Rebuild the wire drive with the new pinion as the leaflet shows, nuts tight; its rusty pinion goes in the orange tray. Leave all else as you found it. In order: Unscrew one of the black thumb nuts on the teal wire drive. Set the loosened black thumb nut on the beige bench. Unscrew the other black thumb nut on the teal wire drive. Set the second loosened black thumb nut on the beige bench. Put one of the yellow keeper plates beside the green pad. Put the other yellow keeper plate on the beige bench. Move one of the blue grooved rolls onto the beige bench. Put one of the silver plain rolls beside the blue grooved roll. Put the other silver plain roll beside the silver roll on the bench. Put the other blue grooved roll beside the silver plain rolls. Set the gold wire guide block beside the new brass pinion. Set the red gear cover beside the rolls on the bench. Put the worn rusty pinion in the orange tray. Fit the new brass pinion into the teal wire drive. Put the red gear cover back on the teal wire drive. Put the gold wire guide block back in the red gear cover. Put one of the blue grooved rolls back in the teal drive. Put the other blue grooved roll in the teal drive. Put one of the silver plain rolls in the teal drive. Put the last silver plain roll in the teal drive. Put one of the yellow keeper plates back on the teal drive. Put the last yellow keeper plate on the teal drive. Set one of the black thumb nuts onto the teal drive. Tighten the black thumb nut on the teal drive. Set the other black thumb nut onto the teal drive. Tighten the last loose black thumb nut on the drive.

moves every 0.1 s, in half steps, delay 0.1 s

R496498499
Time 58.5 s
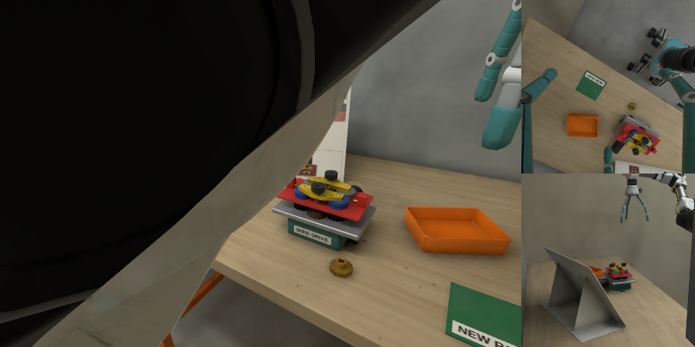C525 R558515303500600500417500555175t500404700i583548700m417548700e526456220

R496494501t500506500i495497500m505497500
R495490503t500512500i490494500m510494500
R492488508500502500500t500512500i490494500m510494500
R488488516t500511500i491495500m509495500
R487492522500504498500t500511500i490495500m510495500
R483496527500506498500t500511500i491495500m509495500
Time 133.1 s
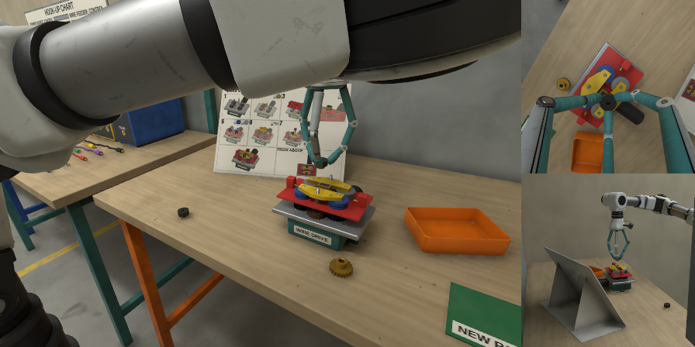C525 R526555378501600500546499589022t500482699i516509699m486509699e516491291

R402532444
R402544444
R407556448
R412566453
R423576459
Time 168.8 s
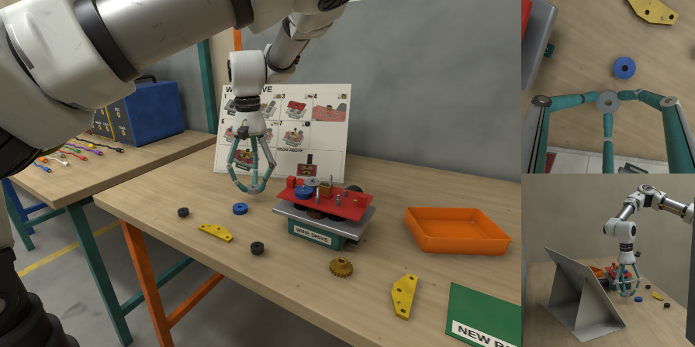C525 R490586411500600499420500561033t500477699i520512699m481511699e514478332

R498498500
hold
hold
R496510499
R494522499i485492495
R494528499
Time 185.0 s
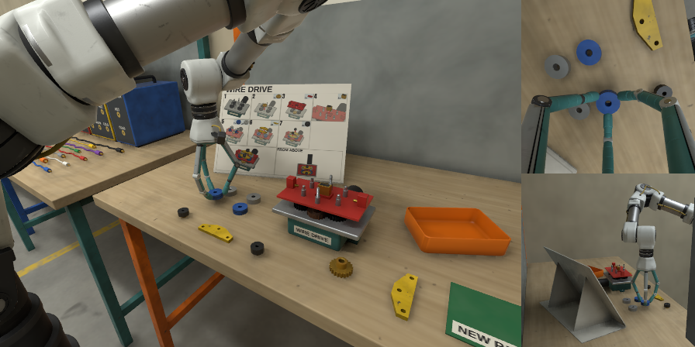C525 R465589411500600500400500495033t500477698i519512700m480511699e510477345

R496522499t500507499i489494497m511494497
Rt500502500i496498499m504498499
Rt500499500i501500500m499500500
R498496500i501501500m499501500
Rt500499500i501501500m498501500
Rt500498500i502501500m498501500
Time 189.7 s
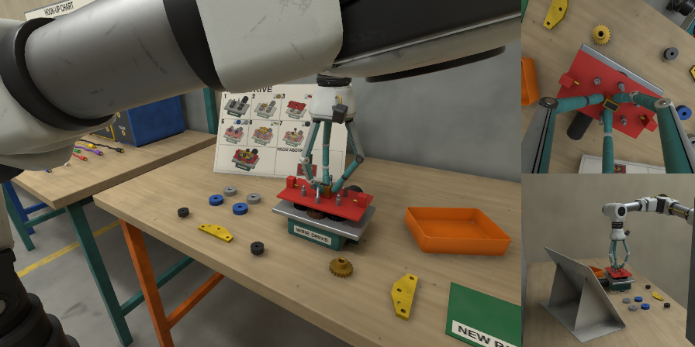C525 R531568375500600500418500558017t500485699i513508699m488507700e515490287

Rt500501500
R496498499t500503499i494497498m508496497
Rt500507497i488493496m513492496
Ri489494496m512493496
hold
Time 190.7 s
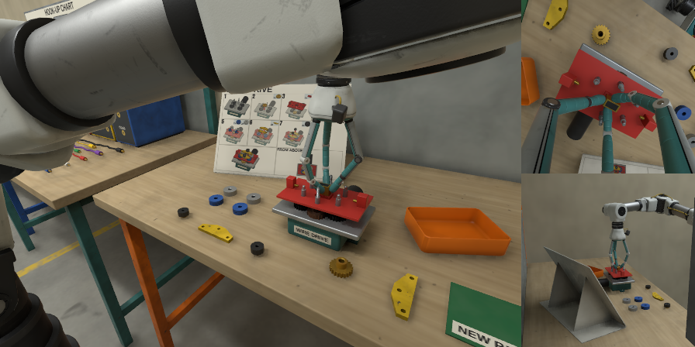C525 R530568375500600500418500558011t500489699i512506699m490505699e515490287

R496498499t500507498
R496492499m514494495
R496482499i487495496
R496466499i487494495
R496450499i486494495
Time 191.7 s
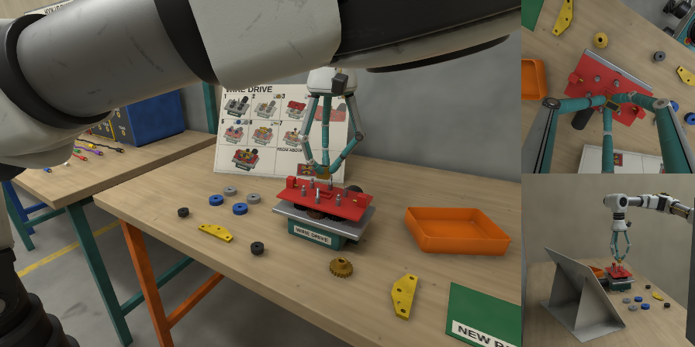C525 R529556373500600500418500558011t500490698i512506699m490505700e514489285

R442508421
R436532413
R437552411
R442572421
R451586437e463624448
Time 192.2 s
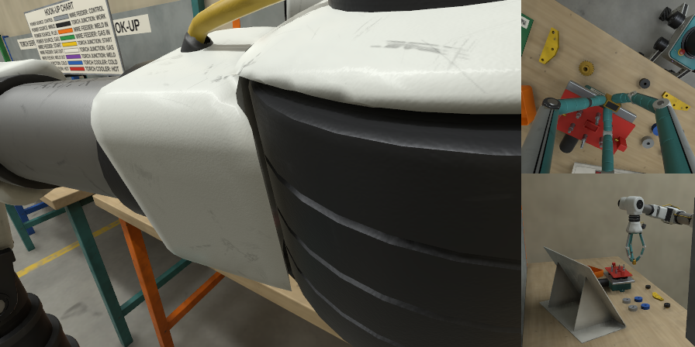C525 R517562354501600501418500558011t500490698i511506699m490505700e510508269

R465590455
R476586470
R485570484
R491552494498500500500t500507498i484494494m517494494
R496532499
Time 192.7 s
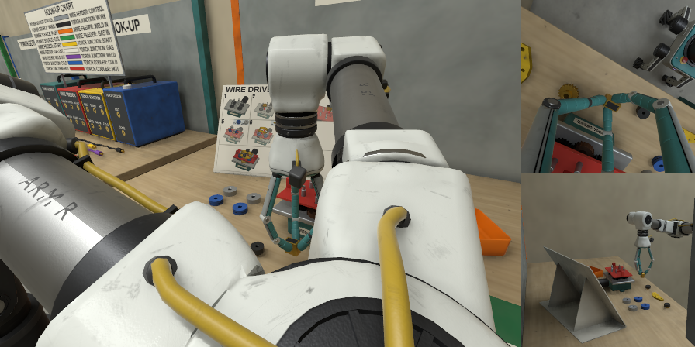C525 R511581346500600500418500558011t500490698i511506699m490505700e503530260

R498514500
hold
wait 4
R498496501
hold
hold
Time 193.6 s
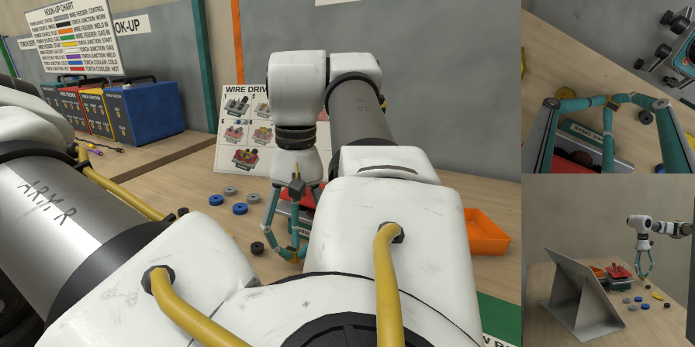C525 R511585346500600500418500558011t500490698i511506699m490505700e502531260

hold
R500506500
R500514500500498500500
R500520500t500506498m517495494
R498520501
R498518501
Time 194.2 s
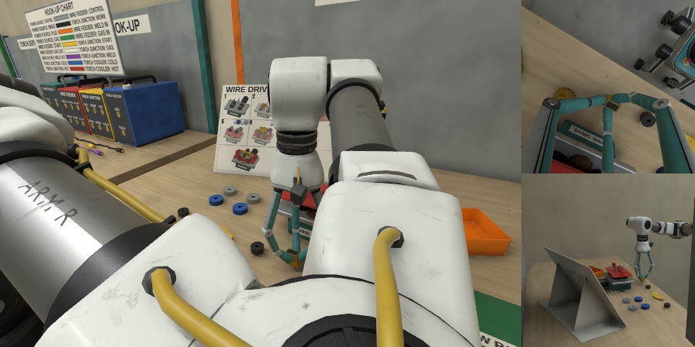C525 R511587346500600500418500557011t500490698i511506699m490505700e502531260

R498514501t500505499i487495495m513496496
Rt500502500i496498499m504499499
Rt500499500i501500500m499500500
Ri501501500m499501500
Rt500498500i501501500m499501500
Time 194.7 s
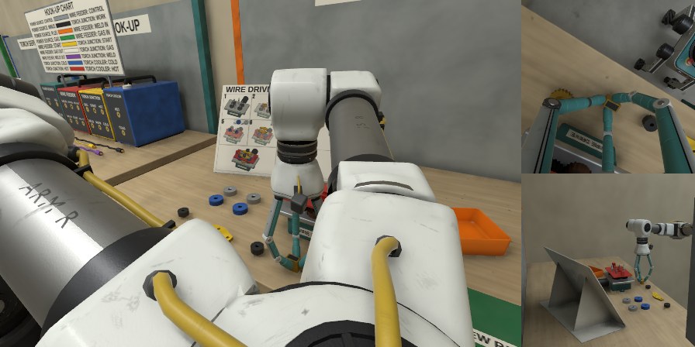C525 R511590346500600500418500557014t500488699i513507700m488506700e502532259

Rt500498500i502502500m498502500
Rt500495500i504503500m495503500
Rt500495500i503502500
hold
R498492500t500498501
R498482500
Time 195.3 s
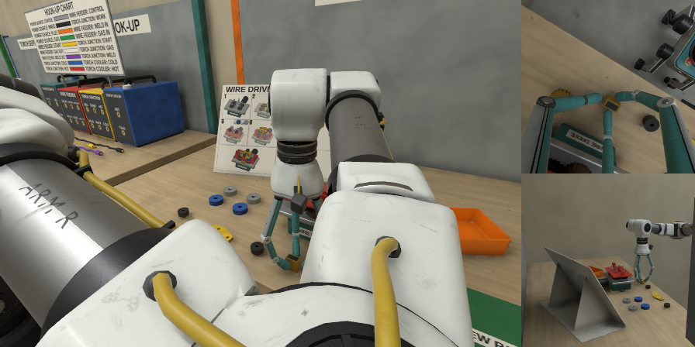C525 R511590346500600500418500557025t500482699i517510700m483509700e502532259

R498468500500498500500t500494500i504503500m496503499
R498456501t500489500i509506500m491506500
R499442506500488500500t500485500i513508500m487508500
R505428514500470500500t500484500i515508500m485509500
R513416526500446500500t500483500i515508500m485509500
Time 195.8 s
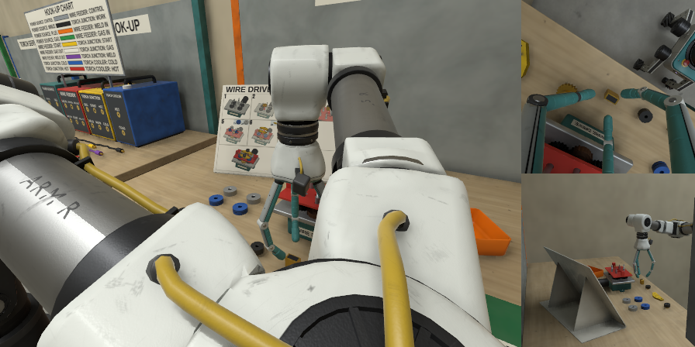C525 R512582347500600500415500553053t500467700i528517700m472516700e503530260

R521410540500420500500t500483500i515508500m485509500
R529416552500402500500t500483500i515509500m485509500
R535428562500394500500t500484500i515509500m485508500
R536444564500390500500t500484500i515509500m485508500e525400553
R538458566500388500500t500484500i515509500m485508500
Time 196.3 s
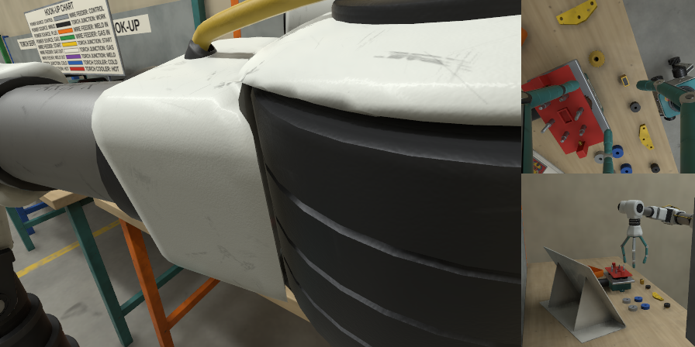C525 R518564357500600499401500488109t500439700i553530700m447530700e510509269

R536476564502390500500t500486500i513507500m487508500
R535492562502396499500m492505499
R526508547502416499500i503502499
R516520530502448499500
R505520514
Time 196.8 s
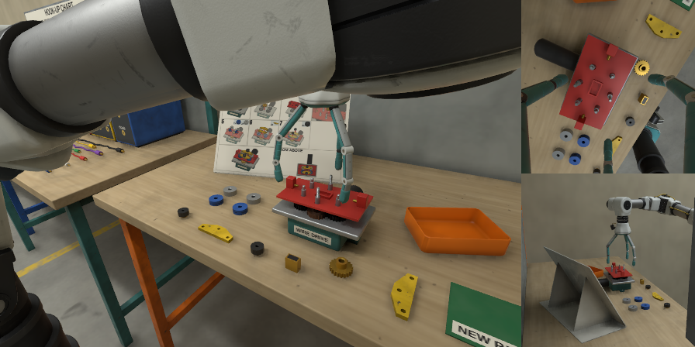C525 R526561371500600499438499422144t500422700i568539700m432539699e514491282

R500510502502494499500
R498502500
hold
hold
hold
R496510499
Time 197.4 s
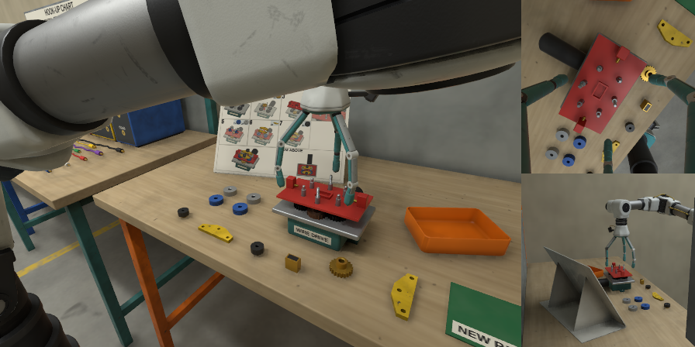C525 R527564372500600500442500418144t500422700i568539699m432539699e514491284

R494526499
R494540499
R496542499
R499536498e504520501
R496528499
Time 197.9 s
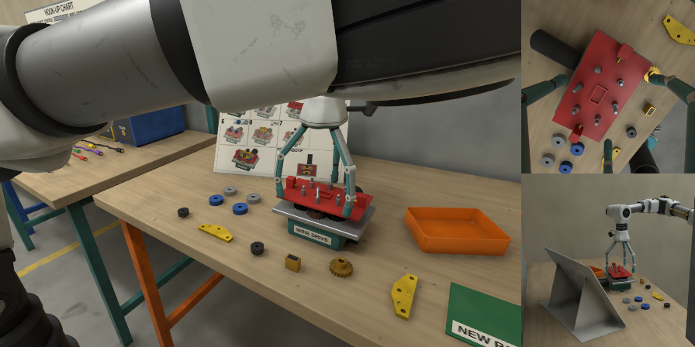C525 R526571372500600500442500418144t500422700i568539699m432539699e514492283

R496516499
hold
R498498500
Rt500502500i497498500m503498500
Rt500504500i495497500m505497500
Ri495497500m505497500
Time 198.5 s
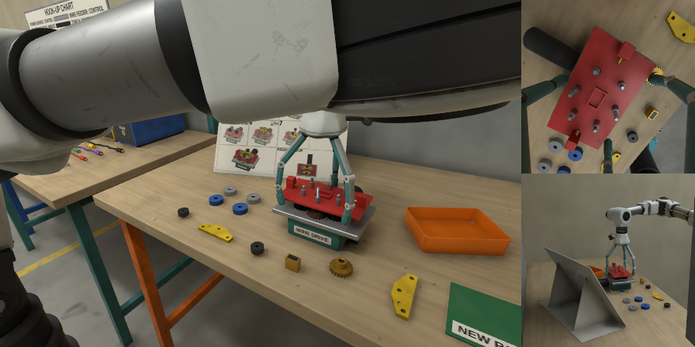C525 R526574372500600500442500418140t500423700i566538699m434538699e515494283

Rt500504500i495497500m505497500
Rt500499500i495497500m505497500
Ri495497500m505497500
Ri500499501m505497501
Rt500505501i497497501
Rt500510501i491494501m507495501
Rt500515501i484491501m512492501
Ri486491501m512491501
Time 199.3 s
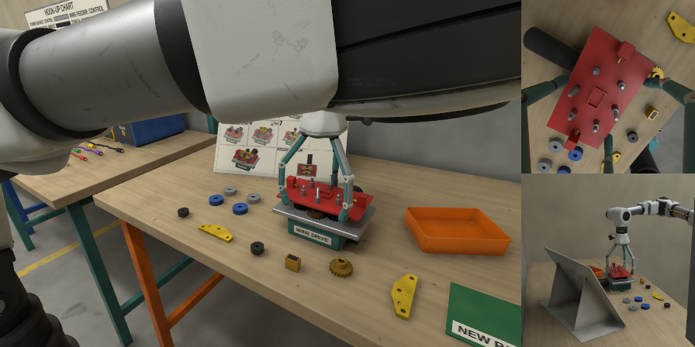C525 R526574372500600500442500418127t500425700i558534700m442534700e515494283

Ri492490500m510490500
Rt500512501i495489500m507489500
Ri496489500
Rm505489500
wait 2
R498490500i497489500m504489500
R498480500
R498470501
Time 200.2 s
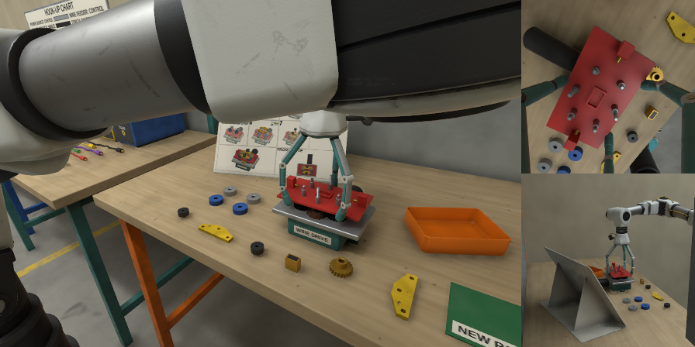C525 R526574372500600500442500418121t500425699i553532700m446533700e515494283

R496460501i498489500m503489500
R496448501
R495438503
R482442508
R466452521
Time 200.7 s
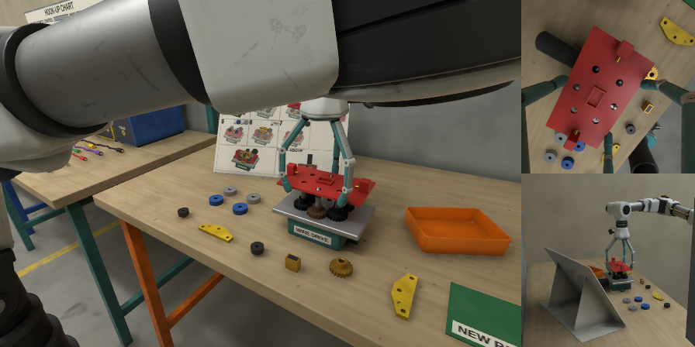C525 R526565372500600500442500418122t500424699i554531700m446532700e514492283

R440466537
R420478553e504462546
R401492565e505458559
R391504571e504456573
R389516573e502456581
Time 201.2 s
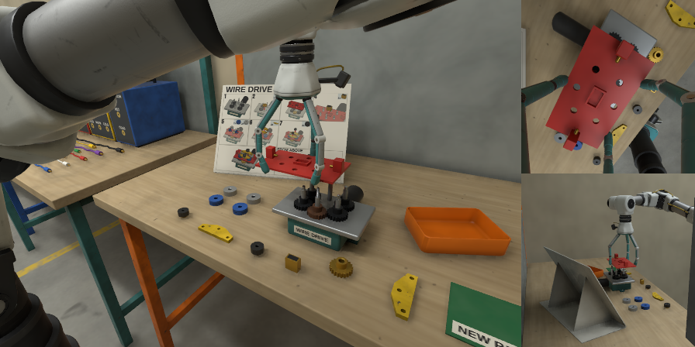C525 R513559381501600500442500418122t500424699i554531700m446532700e514483292

R389526573e500462588
R393538570e499470594
R396548568e495476600
R405560562e495490601
R415572554
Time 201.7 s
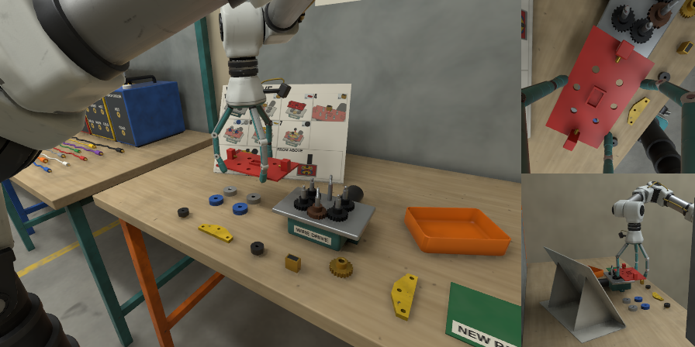C525 R488566397501600499442500418122t500424699i554531700m446532700e513472315

R435578540
R454574528
R474560514
R488544507
R494524501
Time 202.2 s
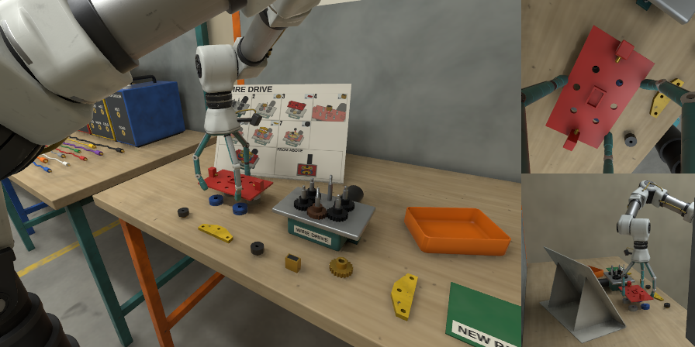C525 R475583406501600499442500418122t500424699i554531700m446532700e511473334

R496510499
hold
hold
hold
R497508497
R497520497
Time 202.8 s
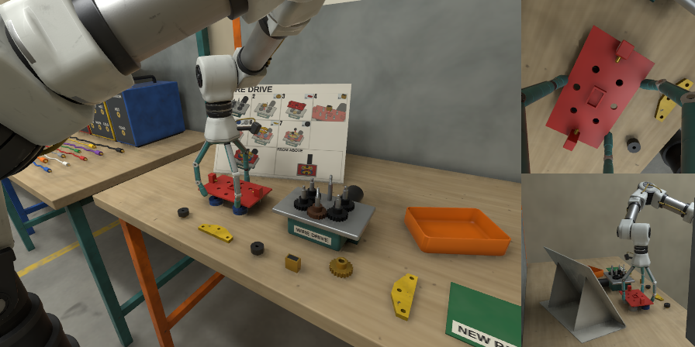C525 R474586406500600500442500418122t500424699i554531700m446532700e512474336

R497526497
R496522499t500511502i498493500m503493500e507520504
R496512499t500504501i500498500m501497500
Rt500499500i501500500m499500500
Rt500499500i501501500m498501500
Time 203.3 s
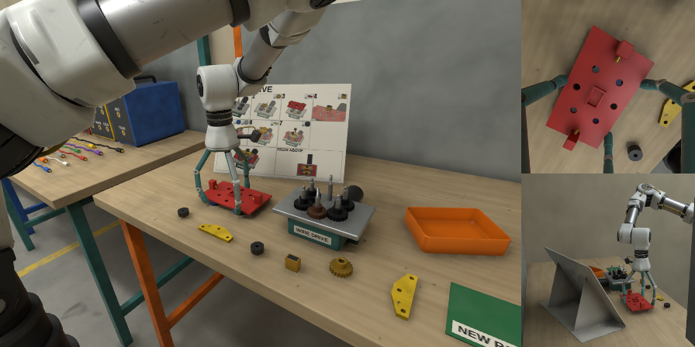C525 R474591406500600500442500418122t500423699i554532700m446532700e512477337

Rt500499500i502501500m498501500
Rt500498500i503501500m497501500
Rt500495500i507503500m493503500
Rt500495500i512506500m489506500
Rt500499500i510505499
R498496500t500503500
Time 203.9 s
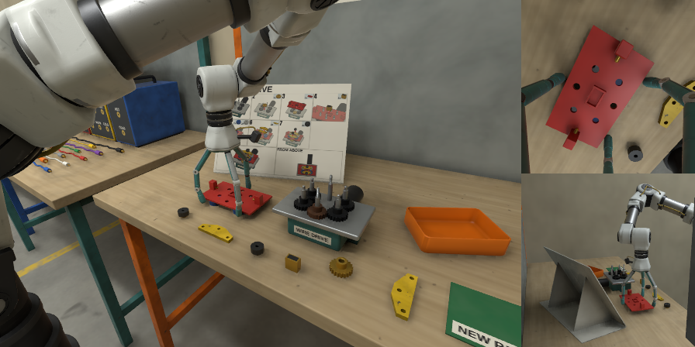C525 R474591406500600500442500418139t500416699i562536700m437536700e512477337

R498486500t500504500
R498474500t500504501i498499500m501499500
R503458495t500508500i493496500m506496499
R513448487t500512500i489494500m509495499
R534438471t500512500i490494500m509495500
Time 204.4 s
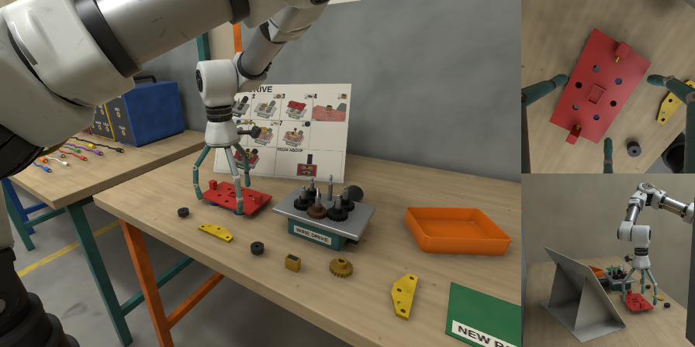C525 R474588406500600500442500418138t500423700i565537700m435537700e512475335

R551432458t500512500i489494500m510494500
R570428445t500512500i489494500m511494500e513510390
R581428437t500512500i489494500m510494500e511520383
R588430432t500512500i490494500m511494500e507526382
R588434430t500512500i490494500m510494500e503534390
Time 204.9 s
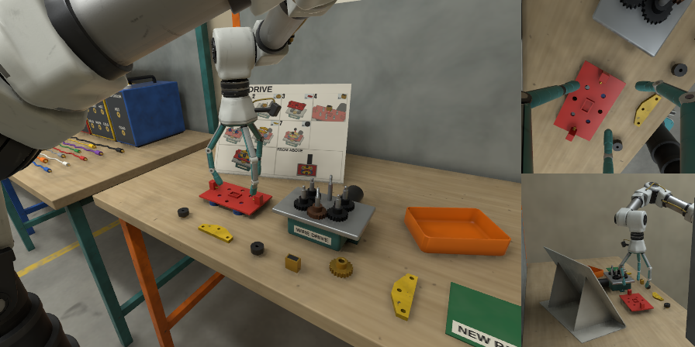C525 R487573396500600501442501418097t500444699i546527699m452528699e514475315

R591440429t500512500i490494500m510494500
R593446429t500512500i490494500m510494500
R593452429t500512500i490494500m510494500
R593460429t500512500i490494500m510494500
R583476435t500512500i490494500m510494500
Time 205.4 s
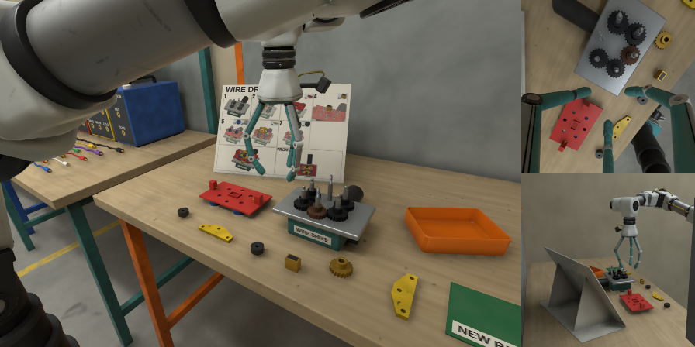C525 R509560380500600501442501418059t500465699i531518699m468518699e514483291

R570494445t500505500i491495500m510494500
R546512463t500504499i494497499m506497499
R525520479t500502500i499499500m501500500
R508516492t500501500i499499500m501499500
Rt500504499i494497498m506496498
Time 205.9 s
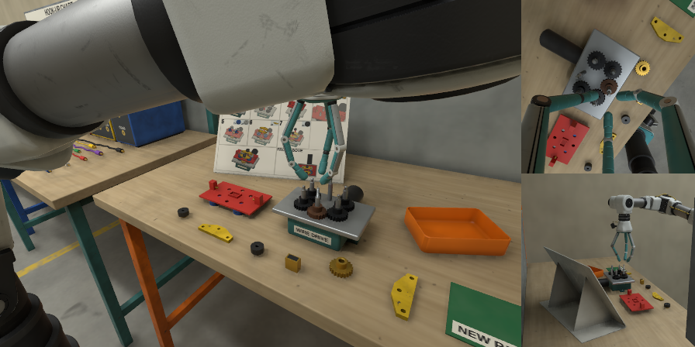C525 R524559369500600500442500418033t500476699i519511699m480512699e513491281

Rt500501500i499500500m501499500
Rt500502500i497499500m502499500
Rt500506499i494496499m506497499
R498498500t500501500i500499500m501500500
R498510501t500498501i505502501m497502501e503516497
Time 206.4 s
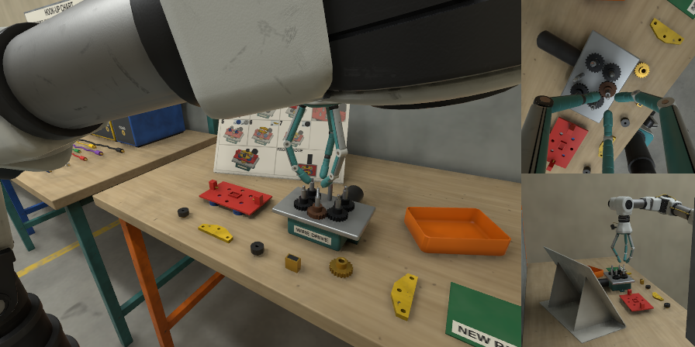C525 R525560369500600500442500418023t500480699i514508698m485509698e513492281

R498524501
R498538501
R498544500
R498546500
R498546500
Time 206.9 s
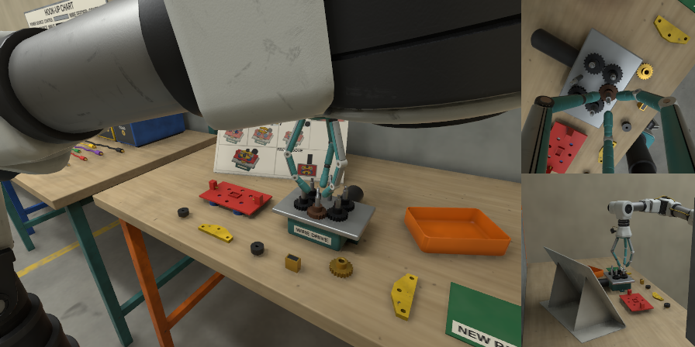C525 R525567369500600500442500418030t500479700i519510699m482511699e514494281

R498538500
R496526499t500503500i498499500m502499500
R496514499t500505500i496498500m504498500
R496506499t500505500i496498500
Rt500505500i496498500m504498500
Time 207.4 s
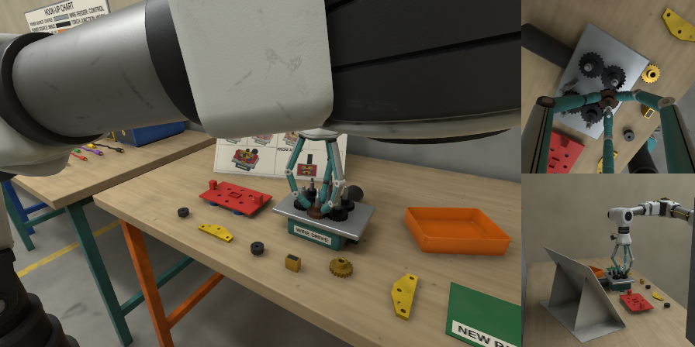C525 R525575369500600500442500418025t500482700i517509699m484510699e514496281

Rt500505500i496498500m504497500
Rt500505500i496498500m504497500
Rt500502499i498499499m502499499
Rt500506497i493496497m507496497
R498496500t500510496i488493495m513493495
R498488500t500511496i486492494m514492494
R496474499i486493495
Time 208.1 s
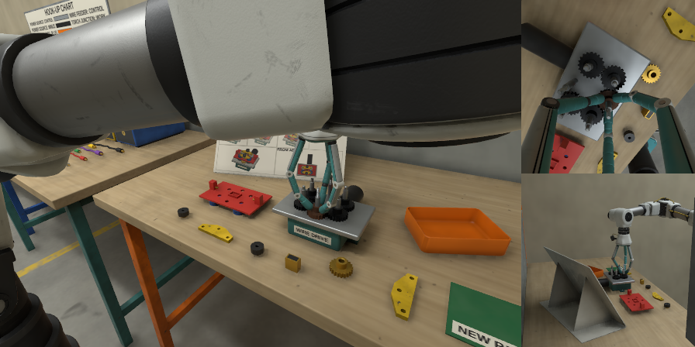C525 R525575369500600500442500418016t500487699i513507699m487508699e514496281

R496458499
R496448499t500509497
R496438499
R496432499
R500434500
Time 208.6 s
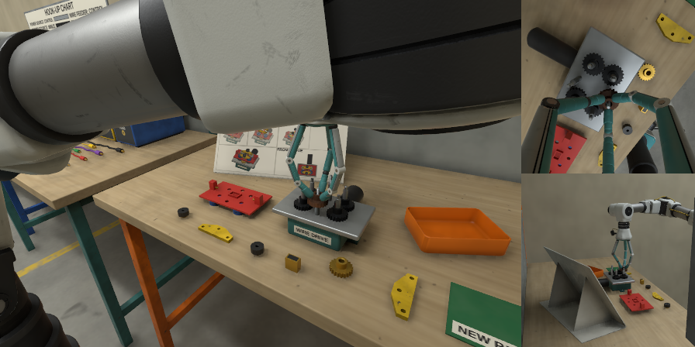C525 R525567369500600500442500418015t500488699i512506699m487508699e514494280

R506440499
R527454498498496500500
R550468495500494500500e503500507
R579484494500492500500
R603496491500492500500i486495495m514492494
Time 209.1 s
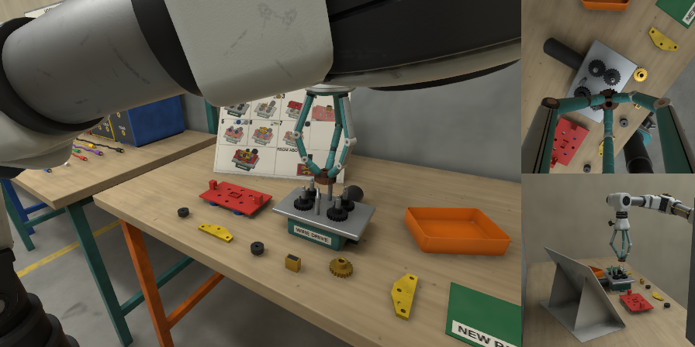C525 R530555369500600500444500417015t500488699i512506699m487508699e513490282

R615506490500492500500
R619512491500492498500
R622518489500492498500
R622522489499490498500
R622530489499490498500e515500559
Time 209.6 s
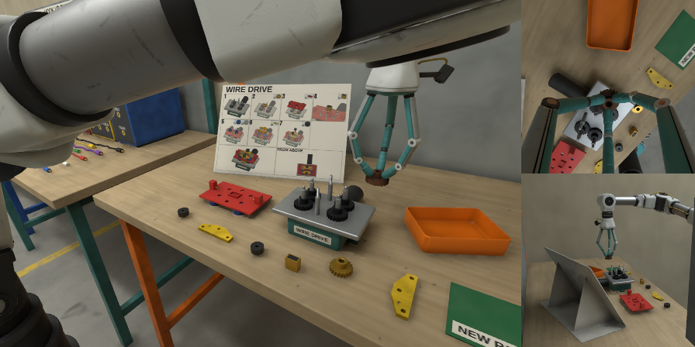C525 R556557367499600500449500414015t500488699i512507699m487508699e515488288

R619536491501492496500e518512564
R613542491501492496500
R605544492501492496500
R588548494
R567550495501496496500
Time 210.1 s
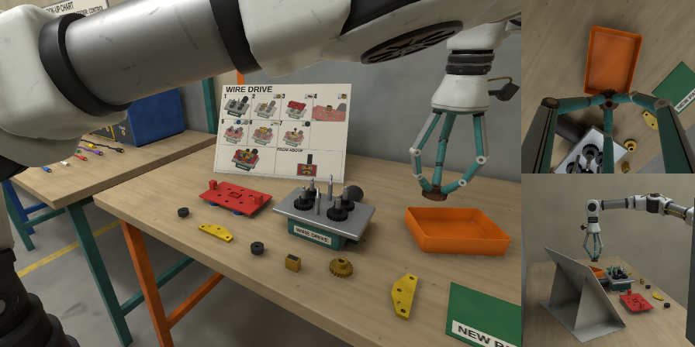C525 R583566366499600499456499410015t500488699i512507699m487508699e518489303

R540544495
R519534496500498498500
R504518499
hold
R496498499500500498500
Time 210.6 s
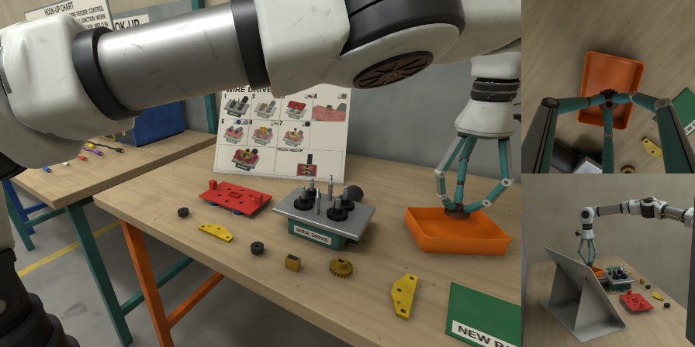C525 R594576365500600500457499409015t500488699i512507699m487508699e520494312

hold
hold
R496508499t500508498i485495495m515493495
R496520499
R497532497
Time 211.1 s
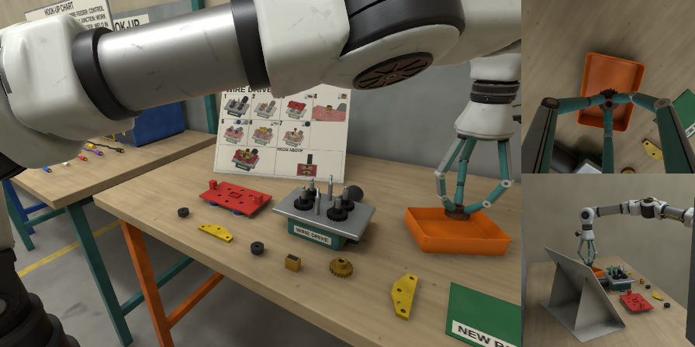C525 R594577365500600500458500409015t500488699i512507699m487508699e520495312

R498538500e503510521
R496540499e505510524
R496536499e505512522
R496528499e504516517
R497520497t500506498i489496496m512494495e503514515
